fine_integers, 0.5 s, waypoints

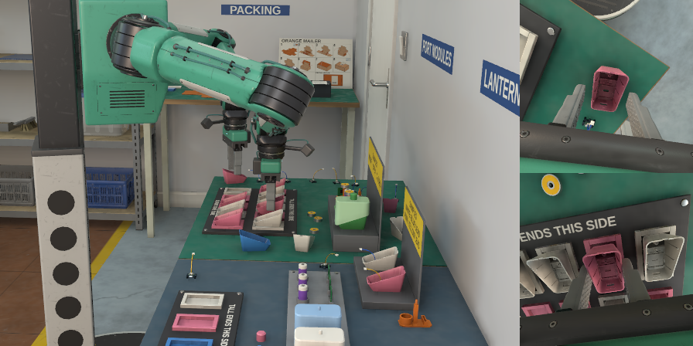R 388 -218 848, 1 2 -100, -29 -96 -2, 38. L 370 138 845, -1 0 -100, -7 100 0, 53. Base. Camera -44 -1805 1382, 24 93 -27, 97 -24 1
38784,-21838,84822,-30837,4647,-124,3779,37025,13798,84451,1035,-31321,14,5281,0,0,0

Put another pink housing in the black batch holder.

38702,-21820,83336,-30835,4655,-163,3581,37008,13868,82517,1041,-31349,29,5281,-5,0,5
